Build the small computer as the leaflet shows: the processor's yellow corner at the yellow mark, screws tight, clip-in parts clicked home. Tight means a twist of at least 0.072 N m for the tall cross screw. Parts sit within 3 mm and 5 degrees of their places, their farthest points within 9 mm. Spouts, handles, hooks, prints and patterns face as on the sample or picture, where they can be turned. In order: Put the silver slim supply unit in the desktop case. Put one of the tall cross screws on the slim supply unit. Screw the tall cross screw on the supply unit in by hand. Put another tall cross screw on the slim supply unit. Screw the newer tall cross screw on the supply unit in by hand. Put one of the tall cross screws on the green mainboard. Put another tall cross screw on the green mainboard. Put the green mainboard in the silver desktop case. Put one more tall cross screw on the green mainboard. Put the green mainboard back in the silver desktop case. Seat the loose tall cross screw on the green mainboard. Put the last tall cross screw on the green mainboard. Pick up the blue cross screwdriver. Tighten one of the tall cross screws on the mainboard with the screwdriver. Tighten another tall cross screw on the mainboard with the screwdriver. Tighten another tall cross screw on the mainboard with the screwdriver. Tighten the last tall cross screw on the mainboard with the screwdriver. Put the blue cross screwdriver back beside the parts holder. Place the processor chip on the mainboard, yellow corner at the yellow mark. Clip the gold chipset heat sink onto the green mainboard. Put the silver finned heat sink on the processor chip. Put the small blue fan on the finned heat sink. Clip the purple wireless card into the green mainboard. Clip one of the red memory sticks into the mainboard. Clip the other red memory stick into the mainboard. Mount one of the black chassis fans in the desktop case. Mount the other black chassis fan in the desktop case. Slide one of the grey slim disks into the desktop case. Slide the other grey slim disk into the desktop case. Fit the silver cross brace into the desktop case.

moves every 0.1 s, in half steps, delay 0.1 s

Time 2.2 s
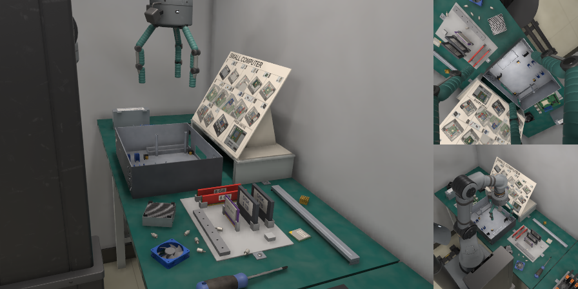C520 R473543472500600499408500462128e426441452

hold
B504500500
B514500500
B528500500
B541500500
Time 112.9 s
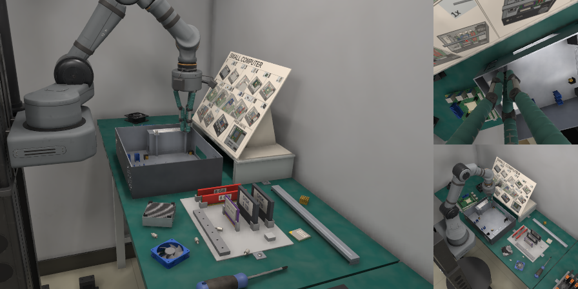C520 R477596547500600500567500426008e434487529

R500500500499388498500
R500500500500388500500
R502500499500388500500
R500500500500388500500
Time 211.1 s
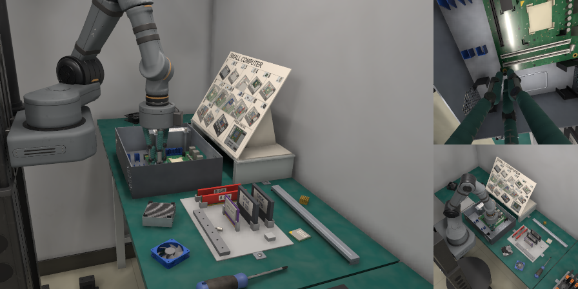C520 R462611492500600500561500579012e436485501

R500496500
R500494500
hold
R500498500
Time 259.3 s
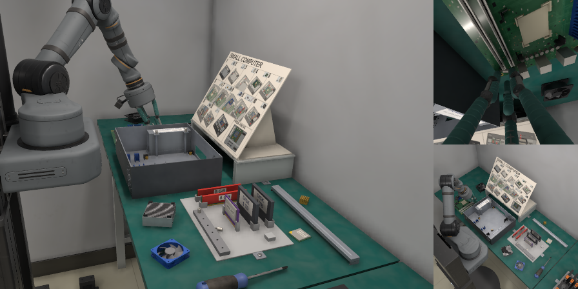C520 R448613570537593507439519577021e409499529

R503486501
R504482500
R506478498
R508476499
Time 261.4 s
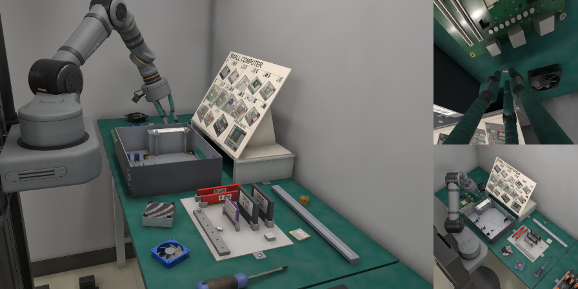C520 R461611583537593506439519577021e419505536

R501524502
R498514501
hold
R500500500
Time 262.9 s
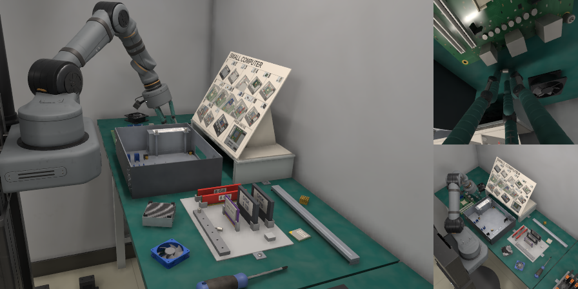C520 R462616584537593507439519577021e420509538

hold
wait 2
R500500500500500500508
hold
hold
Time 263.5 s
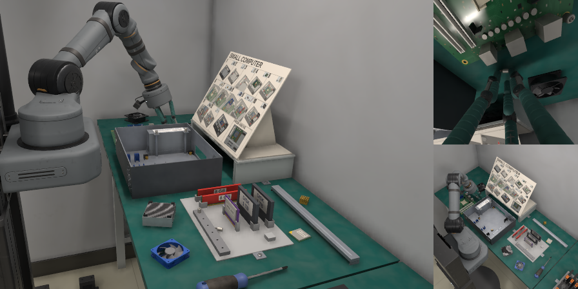C520 R462616584537593506439519577022e420509538

hold
hold
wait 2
R500488500
R500474500
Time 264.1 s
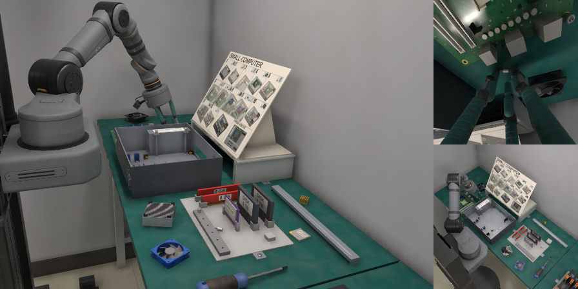C520 R462616584537593506439519577029e420508538

R500464500
R499466498
R498478501
R500492500
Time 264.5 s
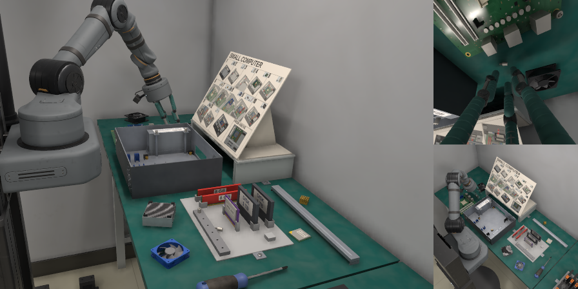C520 R462610584537593507439519577029e419505536

hold
hold
R500500500496490501489
R499502503491478506500
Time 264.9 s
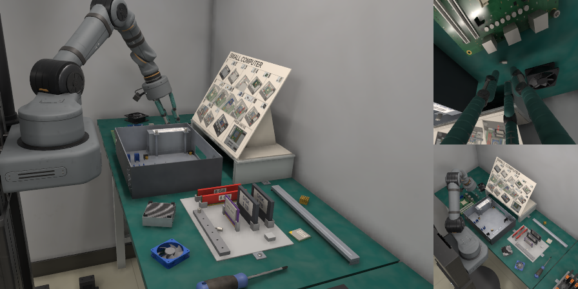C520 R462609584537593506439519577029e419504536

R499504503486462508500
R500504504481450512500
R497504503480442515500
R498504505481436516500
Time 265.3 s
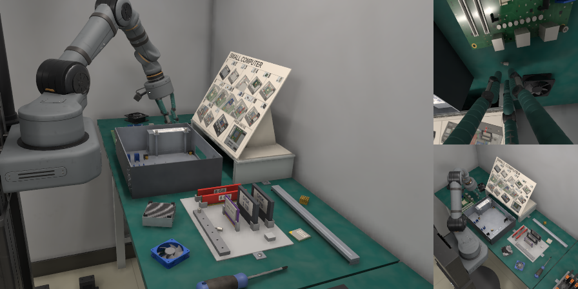C520 R461609585531595506421522557018e424503536

R498504505481432516500
R498504505483432517500
R496504506486430519500
R498502505488430518500
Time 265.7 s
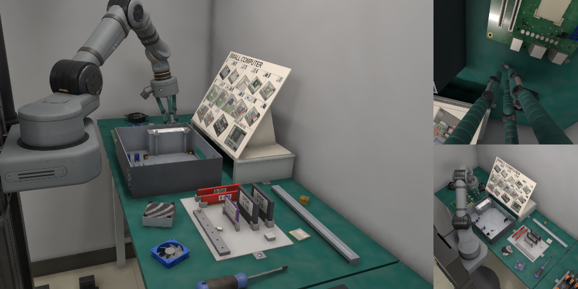C520 R461610585517598503402517511018e432504538

R498502505491436516500
R499504503495446515500
R499502503498458512500
R499502503499472509500
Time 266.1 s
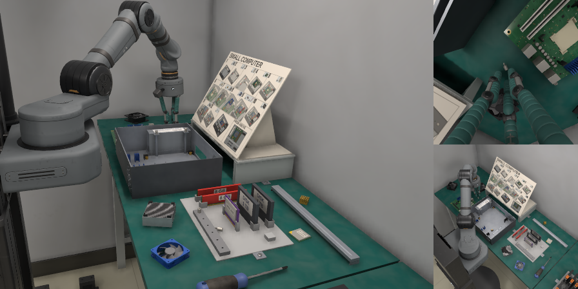C520 R460611586504600501407504465018e440507538

R498500501500486504500
R500500500
hold
hold
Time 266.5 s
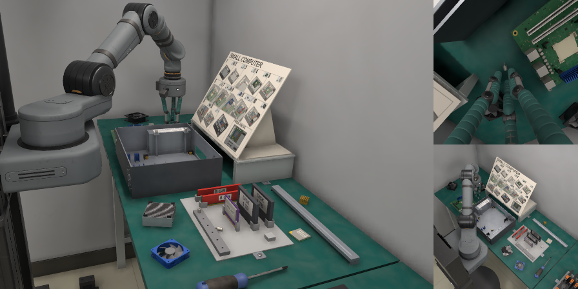C520 R460611586500600500412500452018e442508538

hold
R499514498
R499528498498500501500
R499532498
R500528500
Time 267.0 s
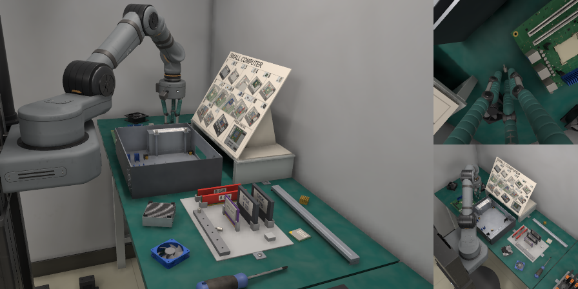C520 R460614586500600500412500453018e443510539

R499520498
R499514498
R500506500
hold
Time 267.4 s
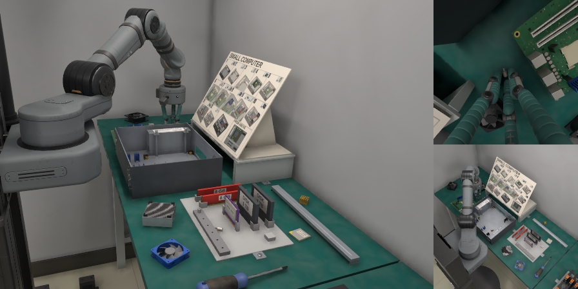C520 R460618586500600499412500453018e443512540

hold
R501504502501500502492
R501502502
hold
hold
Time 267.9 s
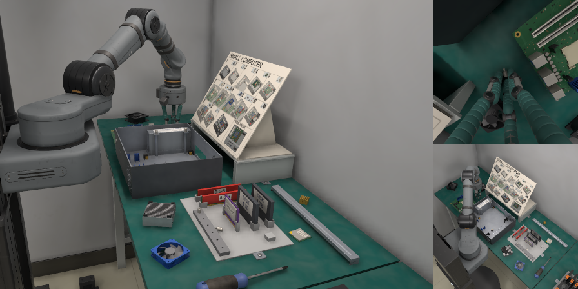C520 R460618586500600500412499453012e443512540

hold
R500484500500502500497
R501466497498504501500
R503446492496514500500
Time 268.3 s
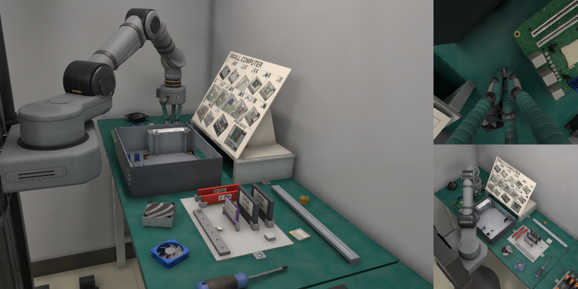C520 R460617586499600500412499453011e443512540

R505438485495524498500
R504436479494532496500
R505440470491538495500
R509444458489542494500
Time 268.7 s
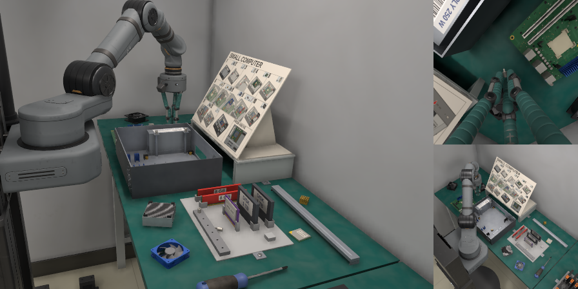C520 R461605583501600497405500468011e442505536

R513450445489546494500e486470476
R514454434490552491500
R512458424489556489500
R516464416488558487500
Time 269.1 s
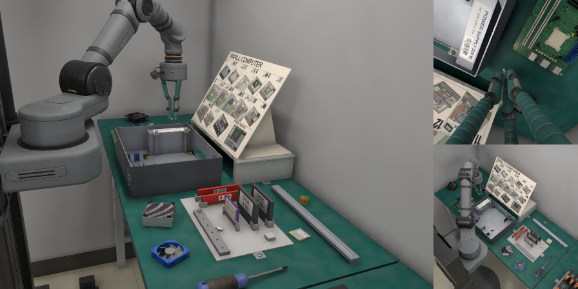C520 R463593572504599490400504502011e439498530

R520472410488558486500
R522476399489562483500
R522480388490566480500
R525484380489568478500
